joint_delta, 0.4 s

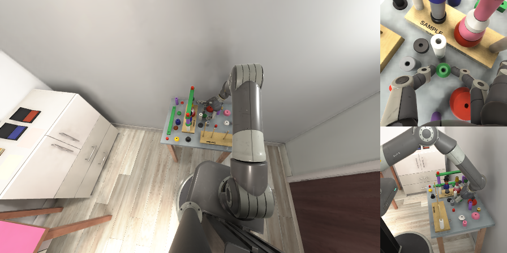R joints -17 62 -9 83 23 71 -77, 578 234 25, -33 41 -85, 78 63 0, 34, tips 0 -30 176, 30 125 157, 0 27 178, -30 125 157. Torso joints 770. Camera 2 177 871, 46 15 -88, 31 -95 0

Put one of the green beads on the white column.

R502462498526489511504483t500509497i500492507m500485495r500491507
